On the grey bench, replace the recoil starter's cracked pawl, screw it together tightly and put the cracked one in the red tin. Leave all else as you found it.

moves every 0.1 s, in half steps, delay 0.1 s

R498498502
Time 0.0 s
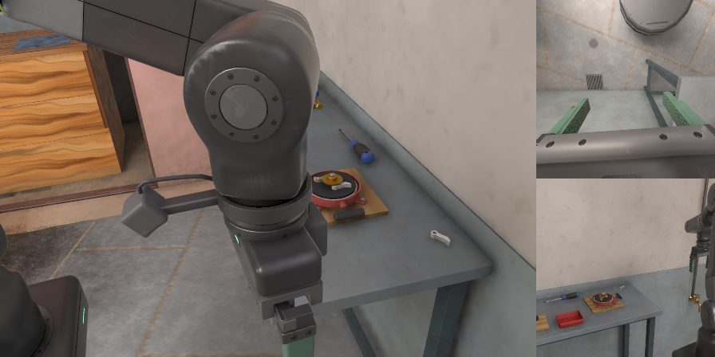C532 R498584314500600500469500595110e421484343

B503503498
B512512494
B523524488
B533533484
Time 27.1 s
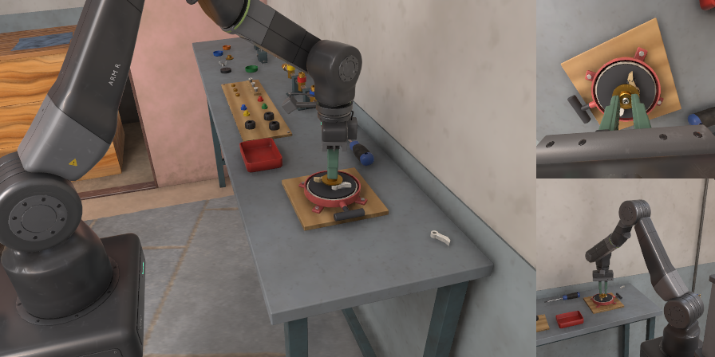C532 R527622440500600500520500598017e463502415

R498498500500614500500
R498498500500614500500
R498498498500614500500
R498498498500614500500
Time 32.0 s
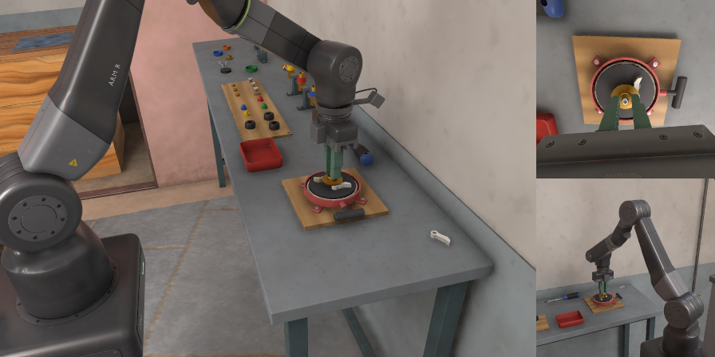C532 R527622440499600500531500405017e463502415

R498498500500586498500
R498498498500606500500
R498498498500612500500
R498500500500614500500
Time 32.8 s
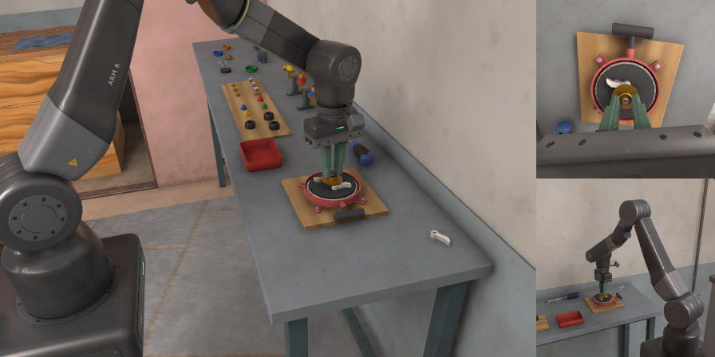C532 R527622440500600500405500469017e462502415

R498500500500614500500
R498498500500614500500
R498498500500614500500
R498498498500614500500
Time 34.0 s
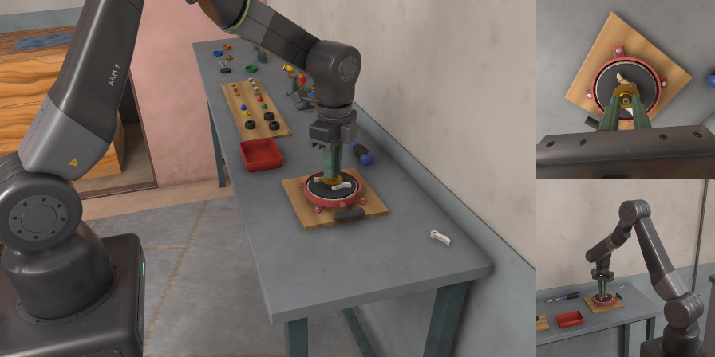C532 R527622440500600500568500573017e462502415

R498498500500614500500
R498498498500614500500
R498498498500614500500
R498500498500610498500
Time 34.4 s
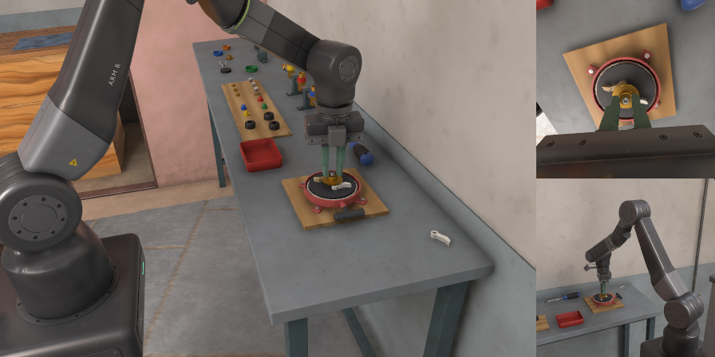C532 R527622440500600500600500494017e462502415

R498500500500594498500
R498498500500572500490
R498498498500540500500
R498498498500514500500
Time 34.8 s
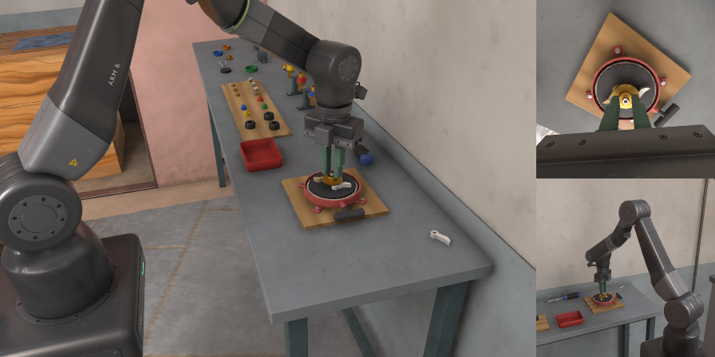C532 R527622440500600500577500436014e462502415

hold
hold
R498498498500498500497
hold
hold
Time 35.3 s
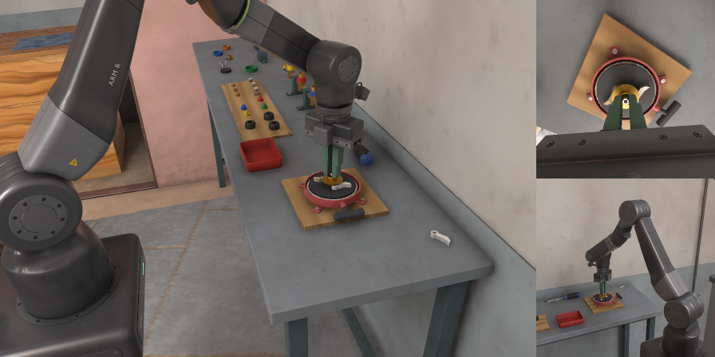C532 R527622440500600500575500434010e462502415

R498498498500472500500
R498498498500440500500
R498498498500412500500
R498498498500394500500
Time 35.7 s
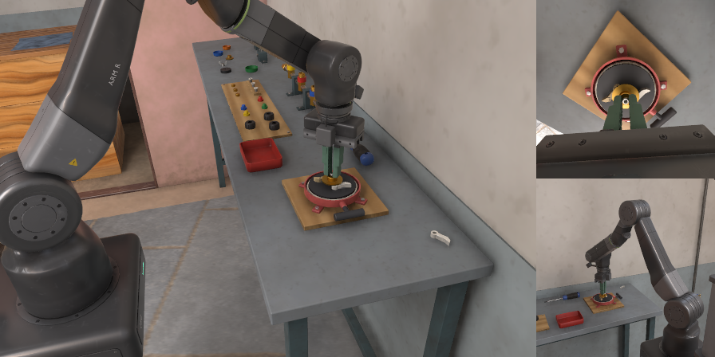C532 R527622440500600500588500452009e462502415

R498498498500388500500
R498498498500386500500
R498498498500386500500
R498498498500386500500
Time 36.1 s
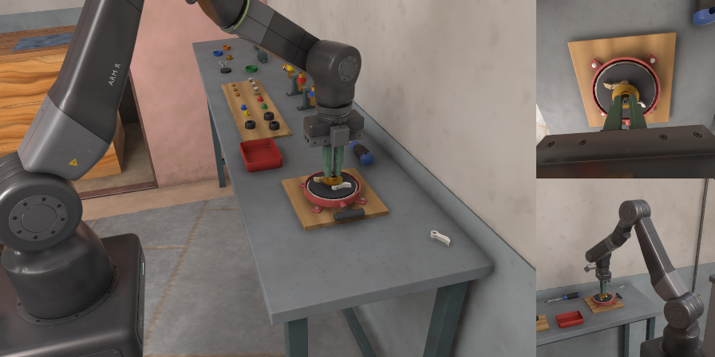C532 R527622440500600500594500534009e462502415

R498498498500386500500
R498498498500386500500
R498498498500386502500
R498498498500386502500
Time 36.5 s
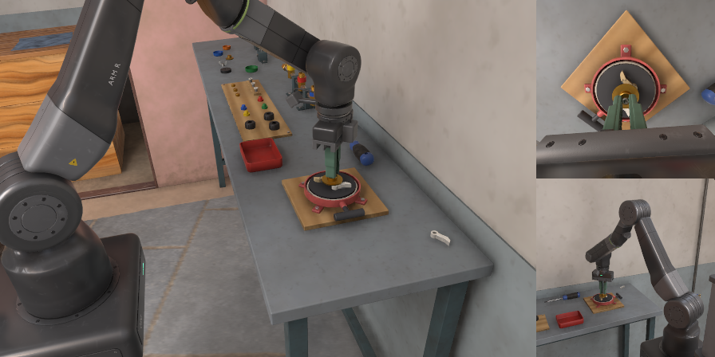C532 R527622440500600500534500594009e462502415

R498498498500386500500
R498498498500386500500
R498498498500384500500
R498498498500384500500
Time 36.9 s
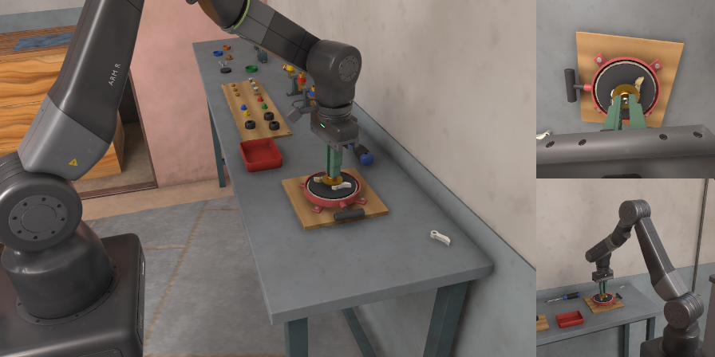C532 R527622440500600500440500580009e462502415

R498498498500386500500
R498498498500386500500
R498498498500386500500
R498498498500386500500
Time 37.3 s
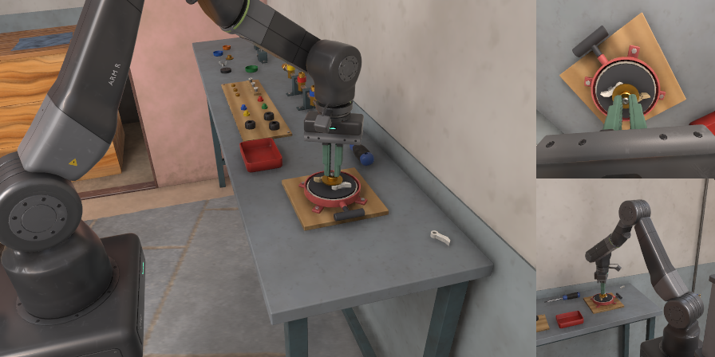C532 R527622440500600500401500516009e462502415

R498498498500386500500
R498498498500386500500
R498498498500386500500
R498498498500386500500
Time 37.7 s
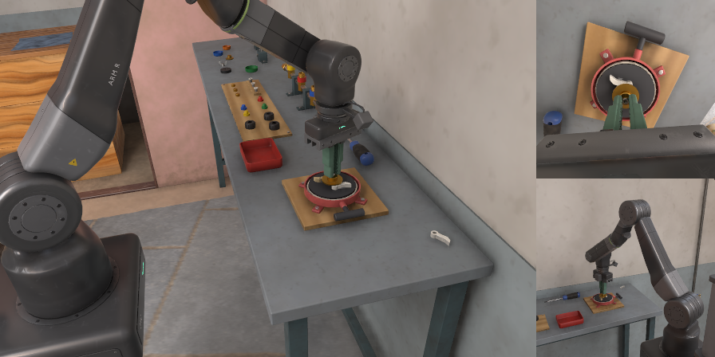C532 R527622440500600500432500427009e462502415

R498498498500386500500
R498498498500388500500
R498498498500404500500
R498498498500428500507
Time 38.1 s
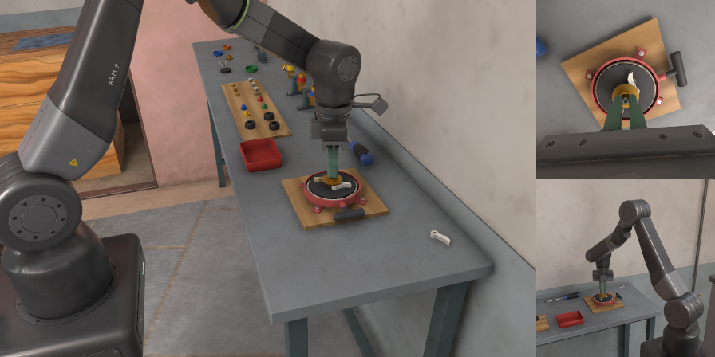C532 R527622440500600500501500400009e462502415

R498498498500460500500
hold
hold
hold
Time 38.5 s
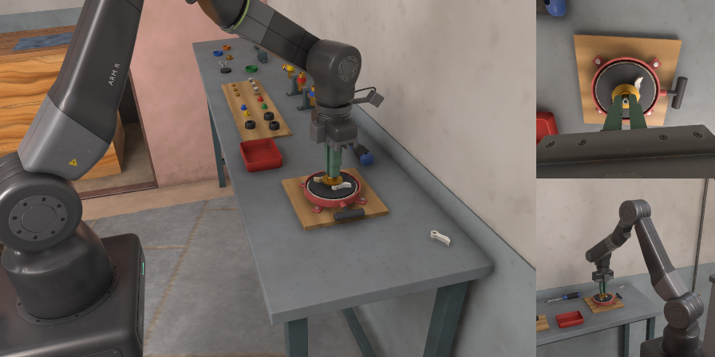C532 R527622440500600500535500406015e462502415

hold
R498500498500504500500
R498500498500528500500
R498498500500558500500
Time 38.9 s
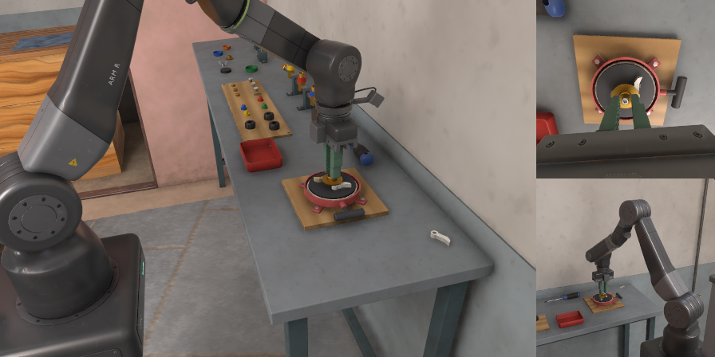C532 R527622440500600500534500406016e462502415

R498498500500586500500
R498498498500606500500
R498498498500614500500
R498498500500614500500
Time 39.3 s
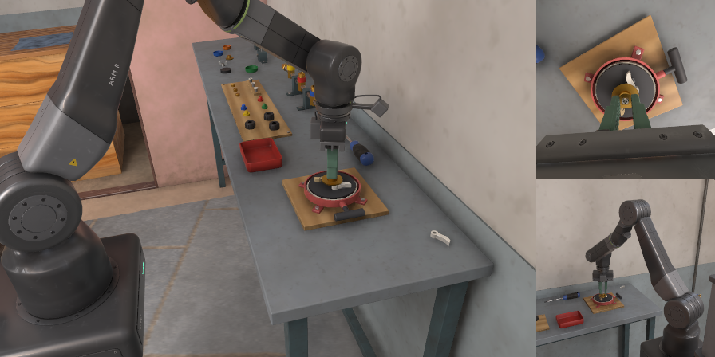C532 R527622440500600500473500404016e462502415

R498498500500614500500
R500498498500614500500
R500498498500614500500
R498500498500614500500
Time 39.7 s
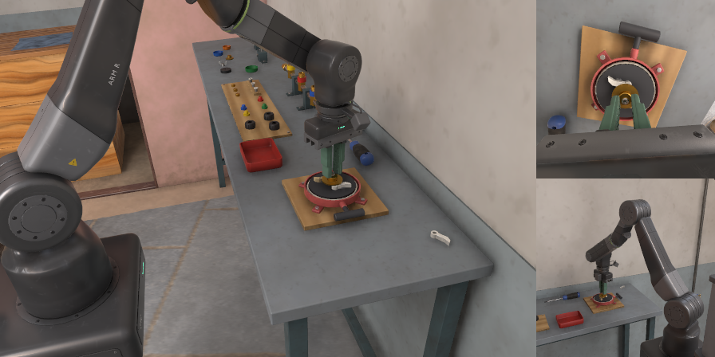C532 R527622440500600500405500469016e462502415

R498500500500614500500
R498498500500614500500
R498498498500614500500
R498498498500614500500
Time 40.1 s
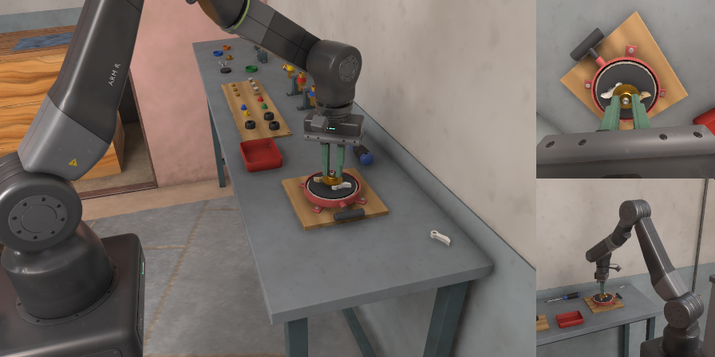C532 R527622440500600500416500553016e462502415

R498498498500614500500
R498498500500614500500
R498498500500614500500
R498498500500614500500
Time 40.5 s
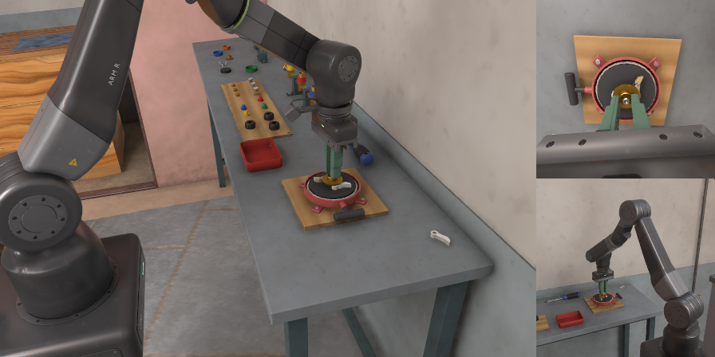C532 R527622440500600500476500597016e462502415

R498500498500614500500
R498500498500614500500
R498498498500614500500
R498498498500614500500
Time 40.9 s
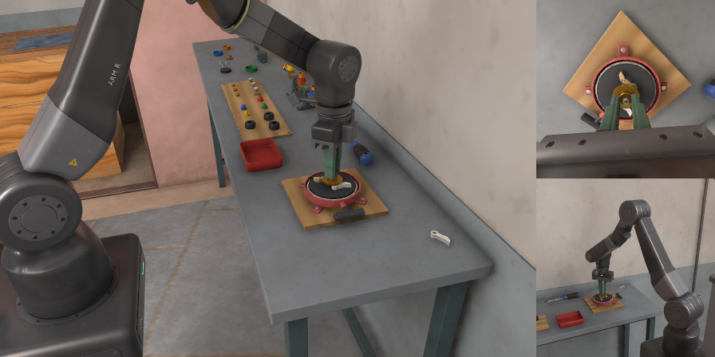C532 R527622440500600500560500580016e462502415

R498498500500614498500
R498498500500614498500
R498498498500614500500
R498498498500612500500
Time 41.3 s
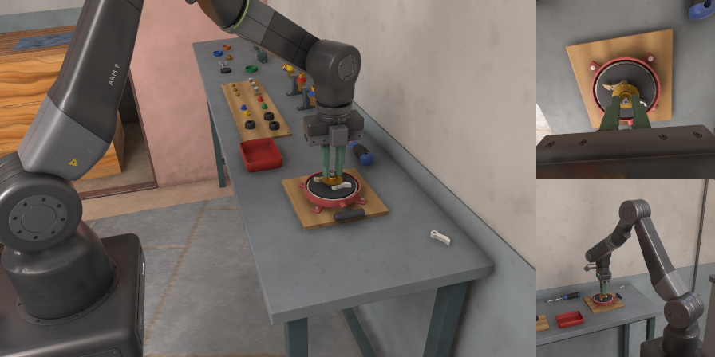C532 R527622440500600500600500506016e462502415

R498500500500596500500
R498498500500572500491
R498498498500540498500
hold
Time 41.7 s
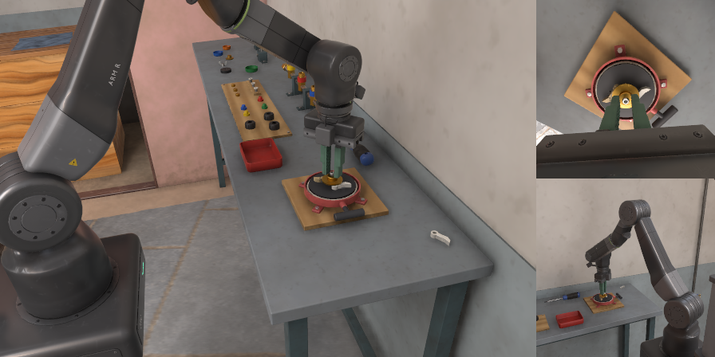C532 R527622440499600500579500438016e462502415

R498498498500502500500
hold
hold
R500498500500500500497
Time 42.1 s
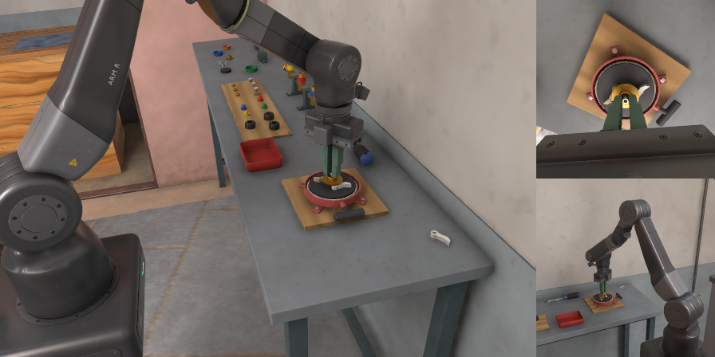C532 R527622440500600500575500433009e462502415

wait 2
R500498498500470498500
R500498498502438498500
R500498500502412500500
R500498500500394500500
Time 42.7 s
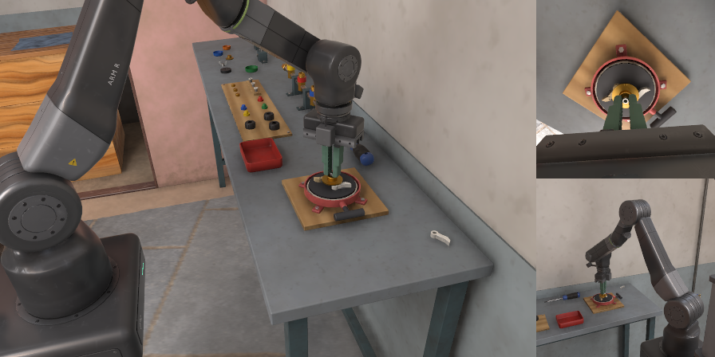C532 R527622440500600500588500452009e462502415

R498498500500386500500
R498498500500384500500
R498498500500384500500
R498498500502386500500
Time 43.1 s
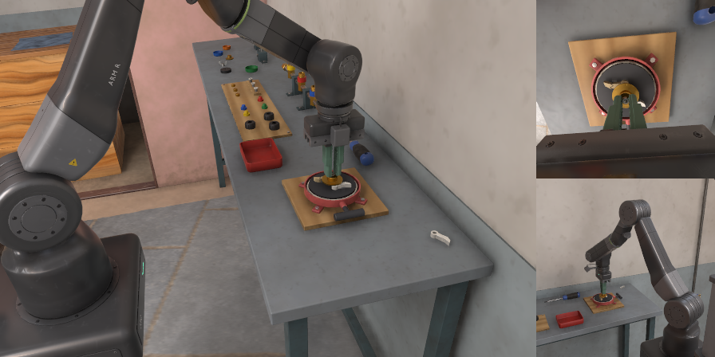C532 R527622440500600500594500534009e462502415

R498498500502386500500
R498498500500386500500
R497498497500386500500
R497498497500386500500
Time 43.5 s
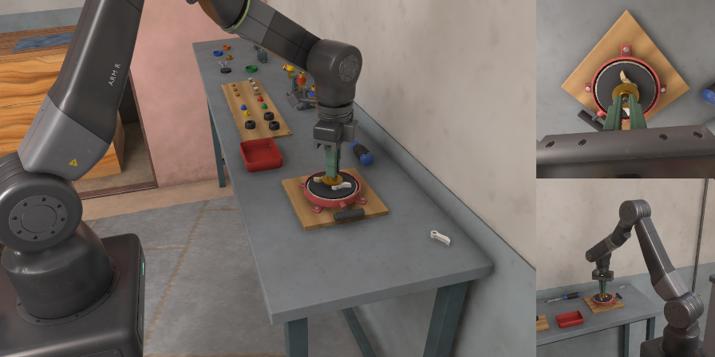C532 R528622440500600500524500597009e462502415

R497498497500386500500
R497498497500386500500
R497498497500386502500
R497498497500386502500
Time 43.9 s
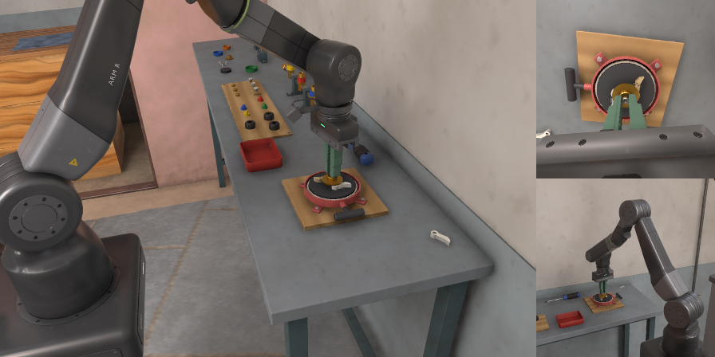C532 R528622440501600500450500586009e462502415

R497498497500386500500
R497498495500386500500
R499498496500386500500
R499498496500386500500
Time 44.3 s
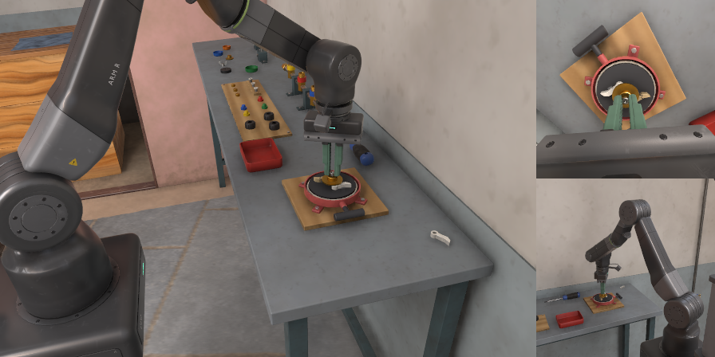C532 R527622440500600500400500505009e462502415

R499498496500386500500
R499498496498386500500
R499498496498386500500
R499498496500386500500
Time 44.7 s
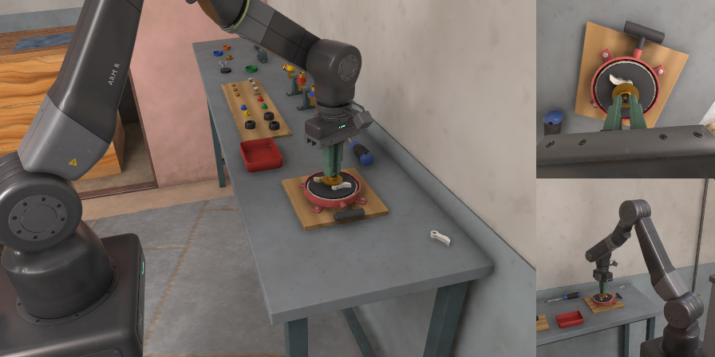C532 R527622440500600500424500435009e462502415

R501498496500386500500
R501498496500388500500
R500498498500404500500
R498498498500428500500
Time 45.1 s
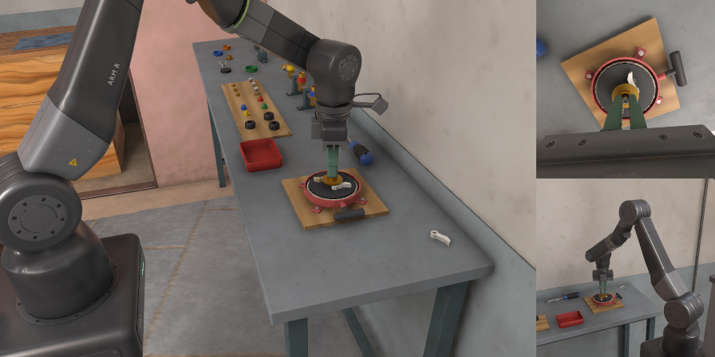C532 R527622440500600500501500400009e462502415

R498496498500460498500
R500494498
R500494498500498500500
hold
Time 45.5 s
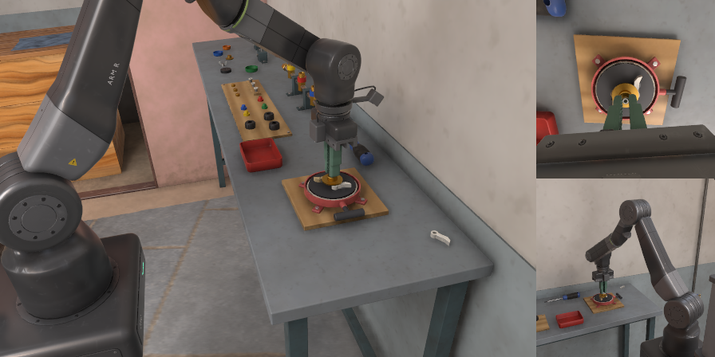C532 R527621440500600500535500406009e462501415

hold
R498498498500500500523
hold
hold
hold
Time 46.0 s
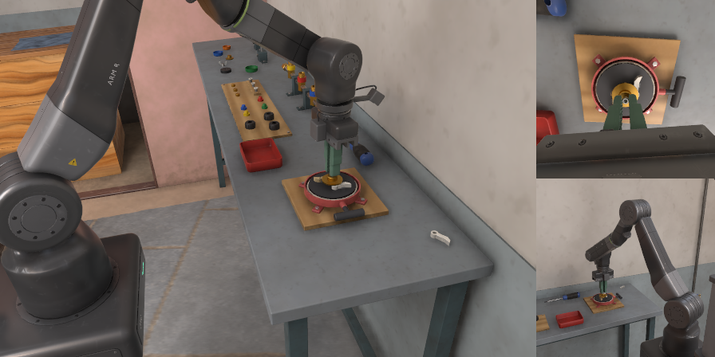C532 R527621440499600500536500407009e462502415

hold
hold
R498500500
R498506500
R498512500
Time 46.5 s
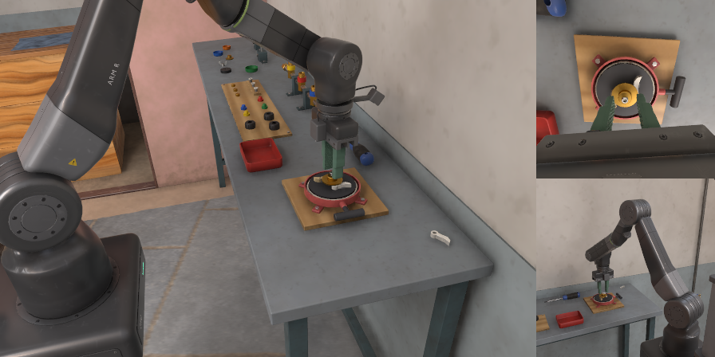C532 R527621440500600500535500406032e462502415

R498514498
R498512498
hold
hold
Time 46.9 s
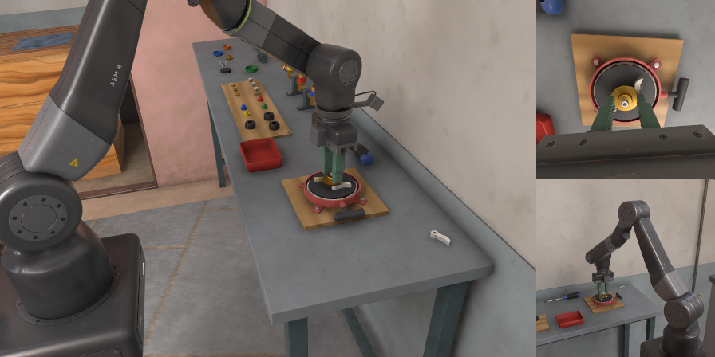C532 R527624440500600499535500406032e463503416

R498498500500500498483
hold
hold
hold
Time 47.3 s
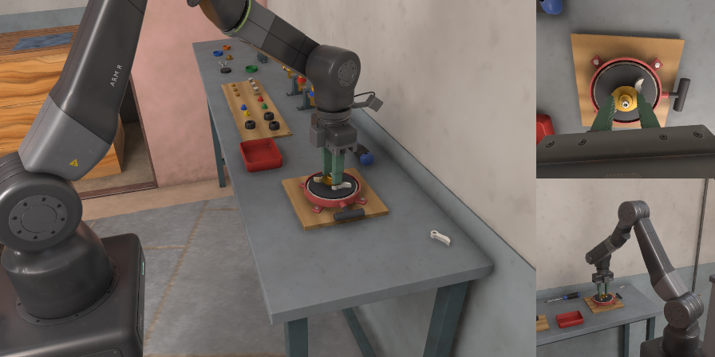C532 R527624440500600500535499406032e463503416

hold
hold
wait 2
R498484498
R498472502
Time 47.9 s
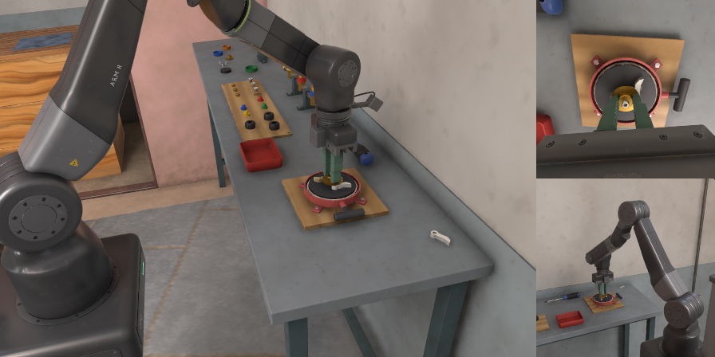C532 R527623440500600500535499406021e463502415

R491472525500498500500
R480482553500496500500
R470494581500494500500
R462504600502494500500
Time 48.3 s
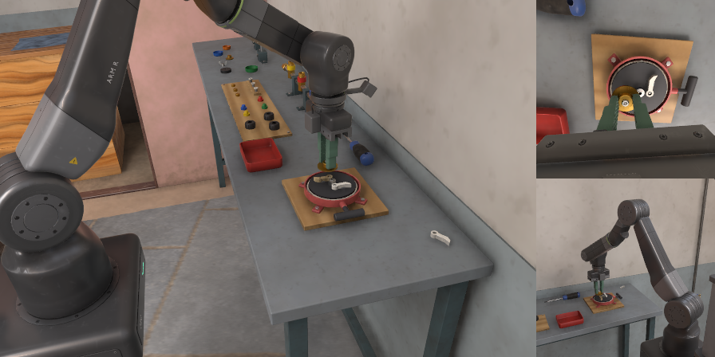C532 R524619448500600500537499407021e460501417

R459514606502494500500
R462524598500494500500
R475544566500496500500
R487558532502496500500
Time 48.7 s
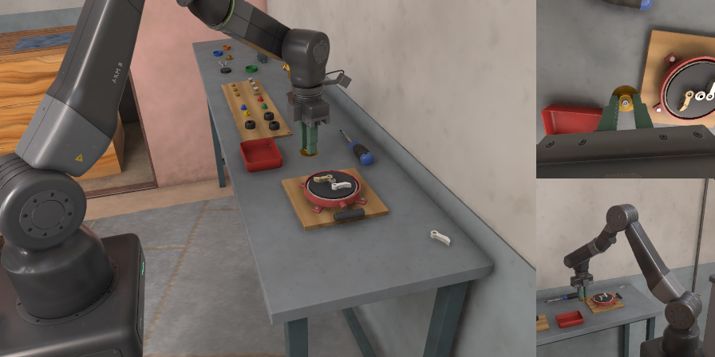C532 R516624470500600499542499409021e457506429

R494552509
R498534500
R498522498
R499518496
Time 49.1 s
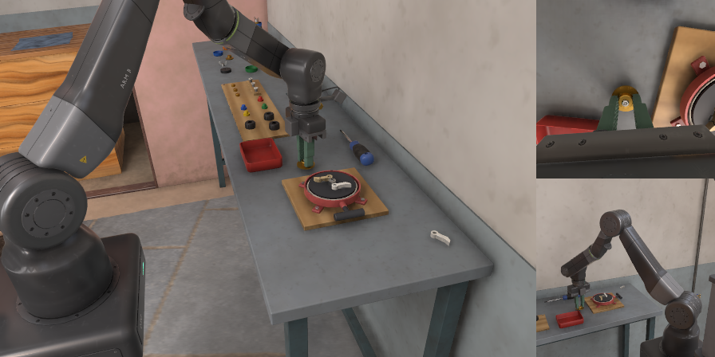C532 R515634473500600500543500410021e459512435

hold
hold
hold
hold
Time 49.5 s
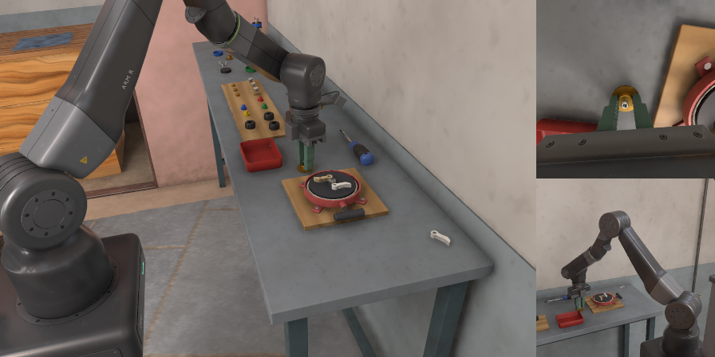C532 R515636473500600500543500410021e460513436

R498500498500498500511
hold
R498500498500500500500
hold
R498484500
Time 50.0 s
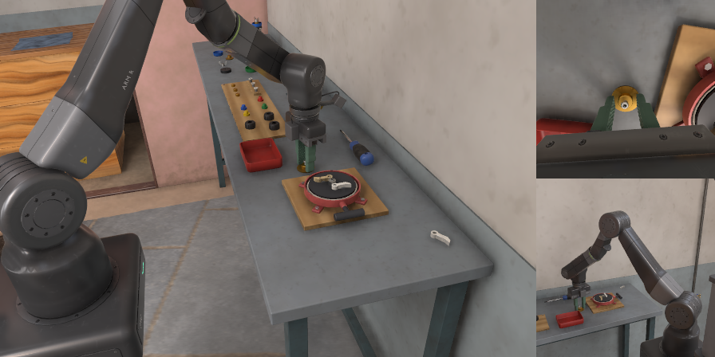C532 R515636473500600500543500410032e460513436

R498462500
R501440488500508500488
R504422472500520500500
R511434441500528500500
